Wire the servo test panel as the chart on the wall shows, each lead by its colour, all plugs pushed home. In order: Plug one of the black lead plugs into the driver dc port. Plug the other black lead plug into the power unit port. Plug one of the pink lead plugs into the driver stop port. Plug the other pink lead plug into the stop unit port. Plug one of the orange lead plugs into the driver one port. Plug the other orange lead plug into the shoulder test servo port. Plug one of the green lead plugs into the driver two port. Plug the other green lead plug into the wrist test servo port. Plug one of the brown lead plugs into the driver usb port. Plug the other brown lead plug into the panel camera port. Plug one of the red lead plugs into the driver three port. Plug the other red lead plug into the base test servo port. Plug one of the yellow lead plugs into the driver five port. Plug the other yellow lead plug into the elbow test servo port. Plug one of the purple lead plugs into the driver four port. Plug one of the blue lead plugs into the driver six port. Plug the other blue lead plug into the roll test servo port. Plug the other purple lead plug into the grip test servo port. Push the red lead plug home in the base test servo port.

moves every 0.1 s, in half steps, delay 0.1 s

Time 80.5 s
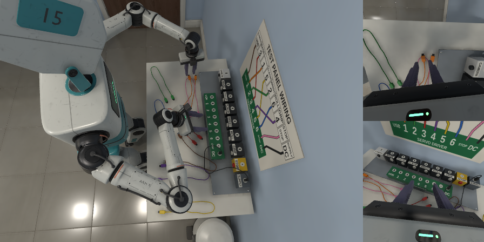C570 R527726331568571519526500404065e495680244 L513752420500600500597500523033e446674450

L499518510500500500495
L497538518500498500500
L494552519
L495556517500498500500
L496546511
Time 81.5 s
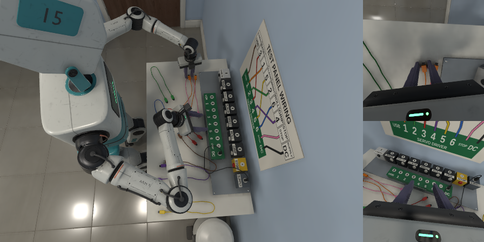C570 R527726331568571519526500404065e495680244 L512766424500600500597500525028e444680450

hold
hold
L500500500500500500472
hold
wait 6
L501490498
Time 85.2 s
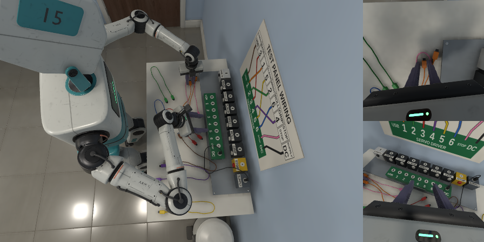C570 R527726329568571519526500403065e494680242 L514764412500600500598500518024e449680446

R519500424 L499428489500534500500
R521500421 L500428481500556500500
R519500433 L499434477499572502500
R513500452 L501442471501582503500
R508500473 L500456460500584500500
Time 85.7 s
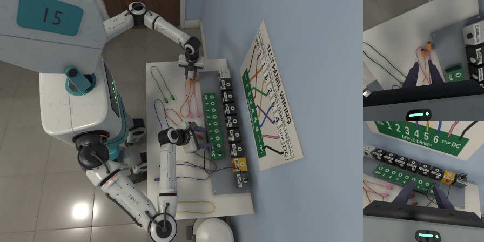C570 R532726310568571519526500404065e481675223 L514746408500600500597500478033e449671447

R504500489 L500472448500584500500
L500488439500586500500
L501496431500586500500
L499500429500584500500
L499500429500586500500
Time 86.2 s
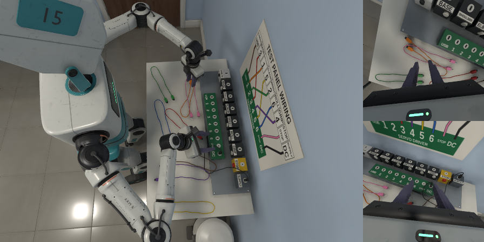C570 R533726306568571519526500404065e478674219 L514739393500600500551500414033e455668441

L499500429500586500500
L501500429500584500500
L501502429500584500500
L501504431497586501500
L500512439497586501500
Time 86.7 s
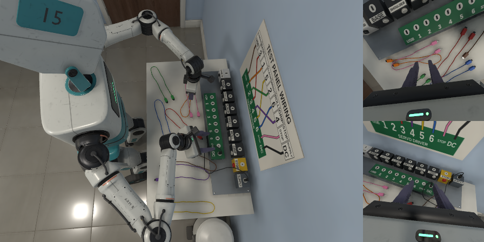C570 R533726306568571519526500404065e478674220 L514739374500600501472501404033e463668429

L498526451500586500500
L499538462501584498500
L499546470498582499500
L501542477498570499500
L500530485500550500500
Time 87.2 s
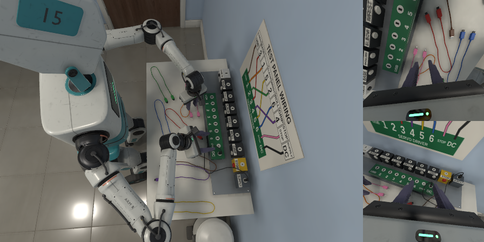C570 R533726306568571519526500404065e478674220 L513747361500600500411500454033e467672419

L500518492500528500500
hold
L500502500500502500500
hold
hold
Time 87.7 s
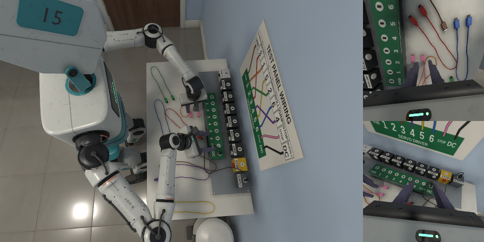C570 R533726306568571519526500404065e478674220 L513752359500600500403500477033e467674417

hold
L502510494
L504524489
L504540480
L506548475
L506546481
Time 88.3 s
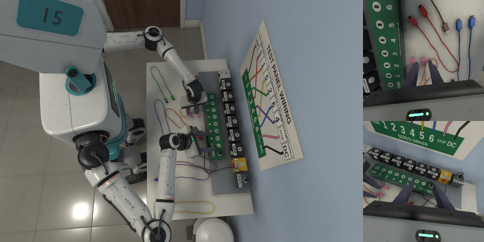C570 R533726306568571519526500404065e478674220 L514757356499600500403499477033e468676414

L503540490
L501528496
L501518498
hold
L500502500
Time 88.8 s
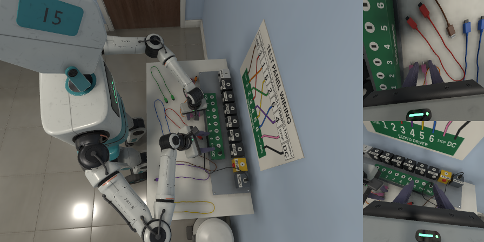C570 R533726306568571519526500404065e478674220 L515766353499600500403499477033e468681409

hold
hold
L499500502500498500467
hold
L500500500
hold
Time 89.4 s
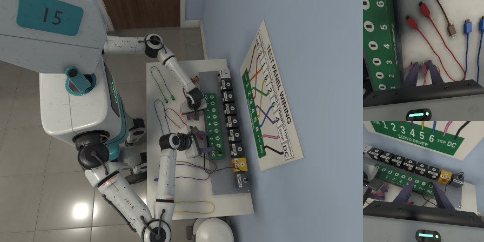C570 R533726306568571519526500404065e478674220 L515767354500600500403500476033e468682409

hold
hold
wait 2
R493500515 L500488500498498499500
R486500531503502499500 L501476503496494499500
R474500555506506500500e545516552 L505460510489480501500
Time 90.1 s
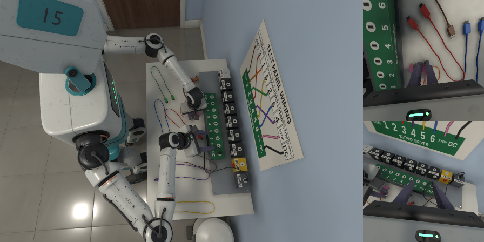C570 R532726309568571519526500403065e479674221 L515765353500600499403500475015e468681410

R467502573506510502500e563522574 L508450515482462503500
R461500586506510502500 L511446520475446505500
R457500589508510500500 L512446523468436509500
R457500591510510501500e548530614 L513446525467432513500
R457502591508510502500e548500622 L513446525467432517500
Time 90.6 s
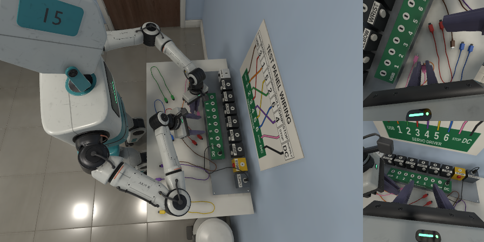C570 R522726330569570518518508402065e493682242 L518751359501597478424486436015e464678424

R459500592508510502500e542476626 L512446521466434521500
R457500589508510500500e532462627 L512442516465436525500
R458500587508510500500e520456624 L511438504466438529500
R462500580508508502500e510448610 L509434492466438534500
R471502560506506502500e502456582 L507434485465440537500
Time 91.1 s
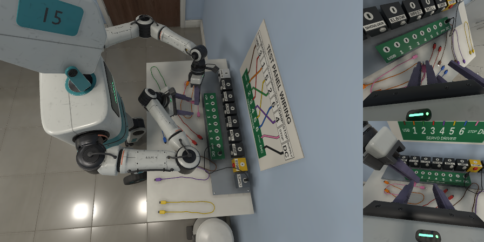C570 R511726355570569516508515401065e503676277 L521735362502586449481450416015e456679437

R482500538e499466550 L507432483464444541500
R490500518e499482523 L507438483465448546500e490500512
R496500505501500503500e499494504 L505450485464450548500e487504515
L498478493466452550500e478522518
L489510501465456552500
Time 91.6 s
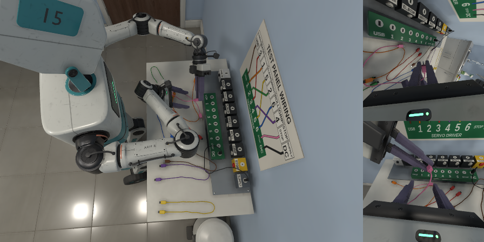C570 R507726362570570516505517402065e503669290 L522719358504565424546432443015e453680441

L485534508464460556500
L482546511463464558500
L480550511464468560500
L479550512464472562500
L481550513466478561500
